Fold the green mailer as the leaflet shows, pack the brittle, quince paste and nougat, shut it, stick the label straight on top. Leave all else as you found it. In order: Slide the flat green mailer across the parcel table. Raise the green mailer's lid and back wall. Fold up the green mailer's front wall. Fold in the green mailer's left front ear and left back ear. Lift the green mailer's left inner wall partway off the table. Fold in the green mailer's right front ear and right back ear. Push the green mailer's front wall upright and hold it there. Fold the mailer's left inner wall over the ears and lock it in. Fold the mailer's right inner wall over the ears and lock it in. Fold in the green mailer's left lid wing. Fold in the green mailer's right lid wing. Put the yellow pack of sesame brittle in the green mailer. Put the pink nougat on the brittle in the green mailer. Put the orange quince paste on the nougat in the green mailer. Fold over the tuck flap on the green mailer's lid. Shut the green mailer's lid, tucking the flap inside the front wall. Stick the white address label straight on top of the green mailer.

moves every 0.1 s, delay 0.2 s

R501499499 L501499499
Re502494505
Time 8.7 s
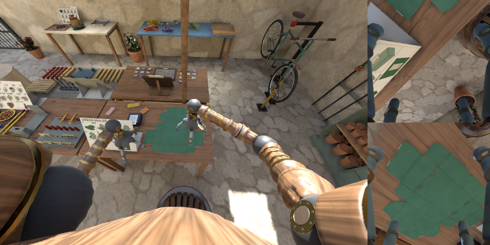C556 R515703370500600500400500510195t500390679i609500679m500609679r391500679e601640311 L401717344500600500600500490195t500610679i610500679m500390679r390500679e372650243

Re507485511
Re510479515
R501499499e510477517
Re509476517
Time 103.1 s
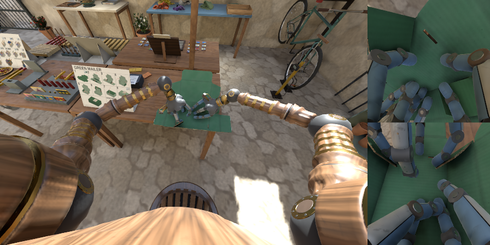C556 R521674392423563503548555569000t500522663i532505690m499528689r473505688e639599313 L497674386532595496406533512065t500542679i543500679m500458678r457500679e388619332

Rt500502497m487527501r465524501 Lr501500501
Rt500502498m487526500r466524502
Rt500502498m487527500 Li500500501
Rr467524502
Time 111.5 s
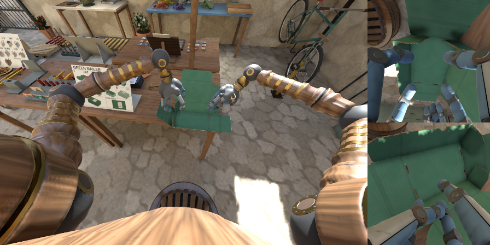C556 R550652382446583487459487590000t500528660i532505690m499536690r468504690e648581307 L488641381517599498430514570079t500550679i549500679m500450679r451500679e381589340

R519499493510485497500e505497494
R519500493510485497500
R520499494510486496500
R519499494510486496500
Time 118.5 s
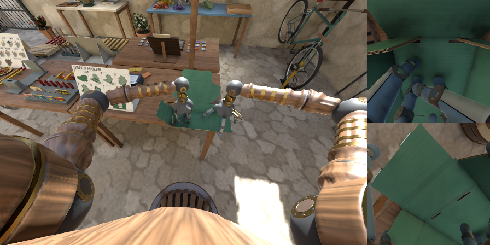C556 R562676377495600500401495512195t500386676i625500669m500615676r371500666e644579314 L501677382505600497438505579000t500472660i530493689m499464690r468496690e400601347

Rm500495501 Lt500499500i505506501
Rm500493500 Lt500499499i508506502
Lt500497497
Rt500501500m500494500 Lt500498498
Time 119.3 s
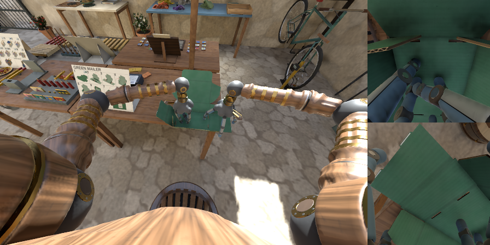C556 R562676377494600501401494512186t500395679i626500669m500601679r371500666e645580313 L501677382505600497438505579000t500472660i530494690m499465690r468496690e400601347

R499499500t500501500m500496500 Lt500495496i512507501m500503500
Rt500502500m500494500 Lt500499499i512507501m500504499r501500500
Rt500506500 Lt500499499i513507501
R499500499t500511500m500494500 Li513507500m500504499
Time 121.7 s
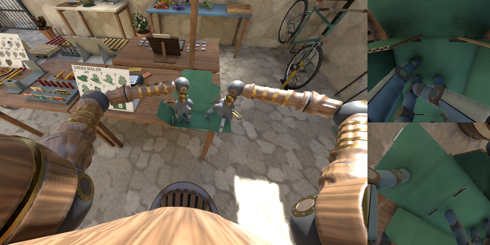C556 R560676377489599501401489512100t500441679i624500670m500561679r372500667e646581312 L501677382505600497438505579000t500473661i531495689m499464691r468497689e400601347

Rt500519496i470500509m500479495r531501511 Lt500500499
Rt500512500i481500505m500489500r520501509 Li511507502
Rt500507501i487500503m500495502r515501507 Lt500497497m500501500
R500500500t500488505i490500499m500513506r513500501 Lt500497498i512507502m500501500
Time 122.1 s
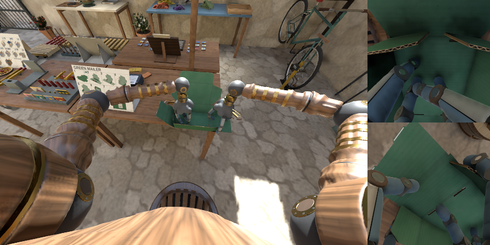C556 R560676377489599501401489512045t500465672i588500681m500530670r405499679e646581312 L501677382505600497438505579000t500473661i531495689m499465690r468497689e400601347

Rt500470506i488500496m500532508r514500497 Lt500497498
R500500501500500499500t500463505i493500495m500542507r507500495 Li511507502
Rt500475502i489500495m500528503r514500494 Lt500500499i509507502
R500499500t500483500i497500496m500520500r507500494 Li511507503
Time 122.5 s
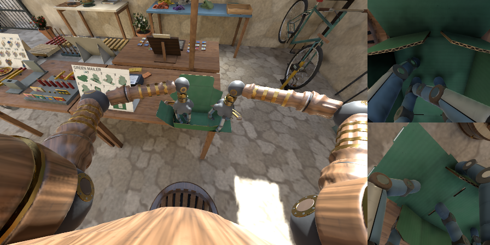C556 R560676377489599501401489512057t500460677i574500683m500536676r423500684e646581312 L501677382505600497438505579000t500472660i531495689m499463690r468497689e400601347

R501499500t500494500i494500497m500507499r510500495
R501499500500500499500t500492500i502500498m500509500r500500497 Lt500498498
Rt500497500i500500499m500504500r501500499 Lt500497498
R500500501t500492500i508500500m500508500r493500501 Li513507502
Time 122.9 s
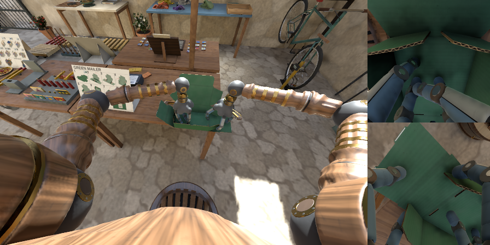C556 R561676377489599501401489512116t500432679i568500678m500568679r432500677e645580312 L501677382505600497438505579000t500473660i531495689m499464690r468497689e400601347

Rt500498500i503501501m500502500r497501501
R500500500500500499500t500493500i509500501m500507500r490501501
Rt500498500i504501501m500502500r495501501 Lt500500499
Rt500493500i509501501m500508500r489501501
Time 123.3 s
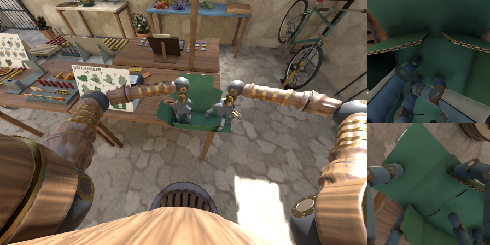C556 R561676378490600501401490512129t500425679i574500677m500574679r428500677e645580312 L501677382505600497438505579000t500472660i531495689m499464690r468497689e400601347

R500499501t500498500i504501501m500503500r495500501 Lt500501501
Rt500493500i509500500m500508500r490500501 Lt500497498
R500500500500500499500t500497500i504500500m500503500r498500501
R500500500t500492500i509500500m500508500r494500500 Lt500497498m500503500
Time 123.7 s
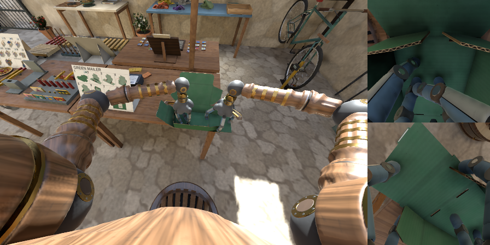C556 R561676378491600501401491512140t500420679i582500679m500580679r418500678e645580312 L501677382505600497438505579000t500473660i531495689m499464690r468497689e400601347

R500500500t500497500i501500500m500503500r500499500 Lt500499499m500503499
R500500500500500499500t500492500i504500500m500508500r494500500 Li513507503m500504499
R501500500t500498500i499500500m500503500r498500500
Rt500493500i505500500m500508500r493500500 Lm500502499
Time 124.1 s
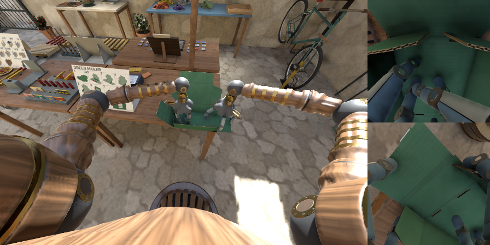C556 R562676378492600501401492512153t500414679i590500679m500586679r413500679e645580313 L501677382505600497438505579000t500472660i531495689m499462691r468497689e400601347

R500500501t500498500i501500500m500502500r498500500 Li515507503
R500500501500500499500t500493500i507500500m500507500r493500500 Li512507502
Rt500498500i502500500m500502500r498500500 Li511507502
R500499500t500493500i508500500m500507500r493500500 Li508506501
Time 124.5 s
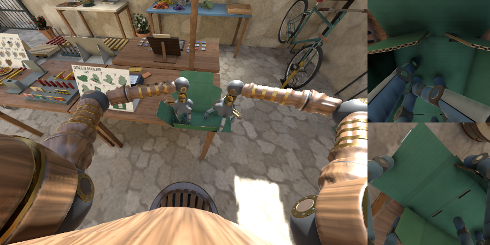C556 R562676378493600501401492512165t500408679i592500679m500592679r408500679e645580313 L501677382505600497438505579000t500472660i531495690m499464690r468497689e400601347

Rt500498500i502500500m500502500r498500500 Lt500499499i515507502m500502500
R500500500500500499500t500493500i507500500m500507500r493500500
R500500500t500498500i502500500m500502500r498500500 Li517507502
Rt500493500i507500500m500507500r493500500 Li518506502
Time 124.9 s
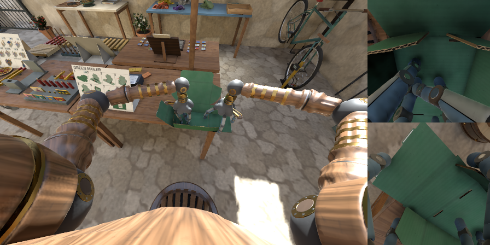C556 R563676379493600501401493512176t500402679i598500679m500597679r402500679e644579313 L501677382505600497438505578000t500472660i529495689m499464690r468497689e400601347

R500500500t500498500i502500500m500502500r498500500 Li518506502
R500500500500500499500t500493500i507500500m500507500r493500500 Li519506502
R500499500t500498500i502500500m500502500r498500500 Li519506501
R500499501t500493499i506500499m500507499r493500499
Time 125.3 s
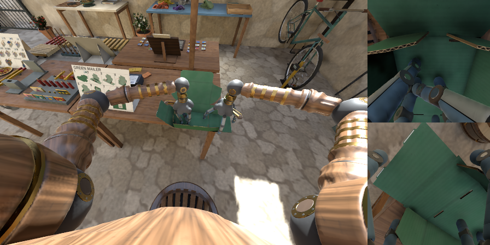C556 R563676379494600501401494512188t500396679i604500679m500604679r396500679e644579313 L501677382506600497438505578000t500472660i529495689m499464690r468497689e400601347

Rt500498500i502500500m500502500r498500500 Li519507500
Rt500493497i507500497m500508497r493500497 Li519506502
Rt500499500i502500500m500502500r498500500 Li524506503
Rt500495497i505500497m500506497r494500497 Li515506504
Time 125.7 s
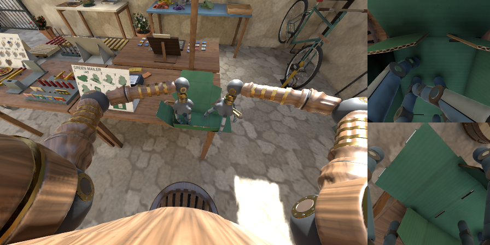C556 R564676379495600501401495512195t500390678i609500678m500609679r391500679e644579314 L501677382506600497438505579000t500472660i533495687m499464690r468497689e400601347

R499500499t500500501i500500501m500501500r499500500 Li514506504
Rm500499500 Lr499500501
Rt500505502i496500502m500495502r505500502 Li513506504r499500500
Rt500505502
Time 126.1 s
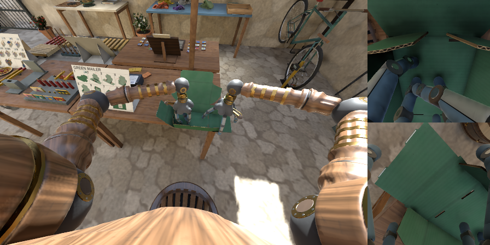C556 R563676379495600501401495512195t500386677i613500677m500614677r386500677e644579314 L501677382506600498438505579000t500472660i534495687m499464690r469497689e400602347

Rt500510503i489500503m500489504r512500504 Li513506504
R499500499500500501500t500516505i478500506m500477506r522500506
Rt500515504i478500506m500478506r522500506 Li513506504
Rt500519504i470500505m500470505r529500505
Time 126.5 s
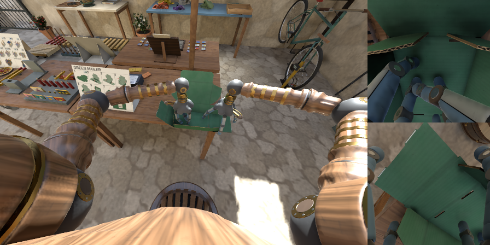C556 R563676379495600501401495512195t500392679i609500679m500609679r392500679e644579314 L501677382506600498438505579000t500472660i533495688m499464690r468497689e400601347

R499499500t500509501i485500502m500485502r515500502 Li516506504
Rt500509501i484500501m500484501r516500501 Li515506503
Rt500499500i499500500m500499500r502500500 Li513506503
Rt500503500i493500500m500494500r507500500 Li514506503
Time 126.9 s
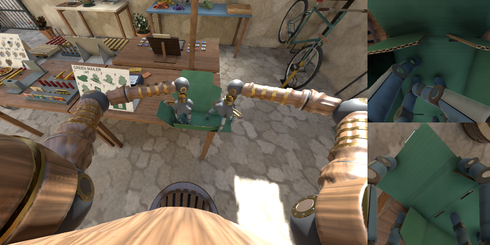C556 R563676379494600501401494512146t500413685i581500685m500579686r420500685e644579313 L501677382505600497438505579000t500472660i532495689m499464690r468497689e400601347

Rt500498500i502500500m500504500r498500500
R499500499500500501500t500504500i495500500m500496500r505500500 Li516506503
Rt500498500i503500500m500504500r497500500 Li510506502
Rt500503500i495500500m500496500r505500500
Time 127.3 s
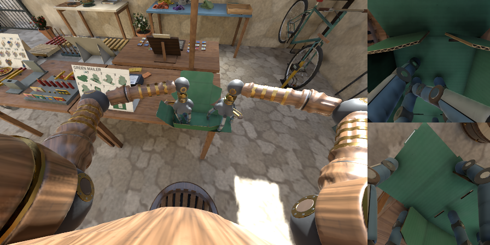C556 R563676379494600501401494512139t500415684i577500685m500574686r425500685e644579313 L501677382505600497438505579000t500472660i531495690m499464690r468497689e400601347

R498500500t500497500i503500500m500504500r497500500 Li513506502
Rt500503500i495500500m500496500r504500500 Li512506502
Rt500497500i503500500m500504500r496500500 Li513506502
Rt500503500i495500500m500496500r504500500 Li516506503
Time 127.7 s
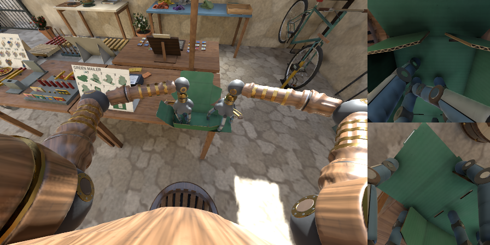C556 R563676379493600501401493512139t500416685i577500685m500574686r425500685e645580313 L501677382505600497438505579000t500472660i531495690m499464690r468497689e400601347

R499499500500500501500t500497500i503500500m500504500r497500500
R498499499t500503500i495500501m500496500r505500500
Rt500497500i503500500m500504500r497501500 Li516506502
R497499499t500503500i495501500m500496500r504501500 Li517506502
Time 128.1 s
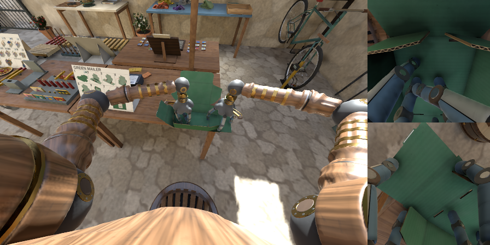C556 R563676379492600501401492512139t500416685i576500685m500574686r425499685e645580312 L501677382505600497438505579000t500472660i531495690m499464690r468497689e400601347

R497499499500500501500t500497500i503501500m500504500r496501500
R497500499t500503500i495501500m500496500r504500500 Li515506503
R497500498t500497500i503501500m500504500r497500500 Li517506503
R496499498501500501500t500503500i495500500m500496500r505500500
